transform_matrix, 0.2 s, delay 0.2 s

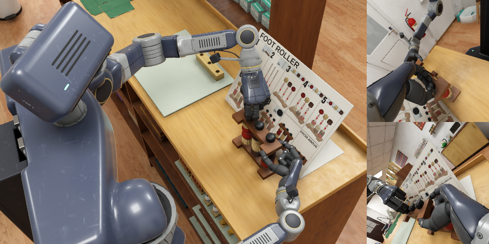R 512 1 996, -12 99 0, 99 12 -1, 33, tips 15 13 124, 15 77 125, 6 45 63, -10 43 56, -22 42 51. L 510 139 1021, 0 0 -100, 29 96 0, 21, tips 19 -29 124, 24 -66 125, 5 -64 125, -10 -43 56, -22 -42 51. Base. Camera 90 -535 1972, 18 60 -78, 91 -40 -10
right matrix: 0.005 0.992 -0.123 0.512 0.001 0.123 0.992 0.001 1.000 -0.005 0.000 0.996; gripper: 0.033; thumb: 0.015 0.013 0.124; index: 0.015 0.077 0.125; middle: 0.006 0.045 0.063; ring: -0.010 0.043 0.056; little: -0.022 0.042 0.051
left matrix: -0.958 0.286 0.003 0.510 0.286 0.958 -0.002 0.139 -0.004 -0.001 -1.000 1.021; gripper: 0.021; thumb: 0.019 -0.029 0.124; index: 0.024 -0.066 0.125; middle: 0.005 -0.064 0.125; ring: -0.010 -0.043 0.056; little: -0.022 -0.042 0.051
base: 0.000 0.000 0.000

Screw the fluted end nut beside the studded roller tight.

right matrix: 0.004 0.992 -0.126 0.512 0.000 0.126 0.992 0.001 1.000 -0.004 0.000 0.996; gripper: 0.018; thumb: 0.016 0.044 0.117; index: 0.018 0.048 0.117; little: -0.021 0.042 0.051
left matrix: -0.956 0.294 0.002 0.509 0.294 0.956 0.000 0.138 -0.002 0.000 -1.000 1.022; gripper: 0.028; thumb: 0.020 -0.025 0.124; index: 0.023 -0.070 0.125; middle: 0.005 -0.068 0.125; ring: -0.010 -0.044 0.055
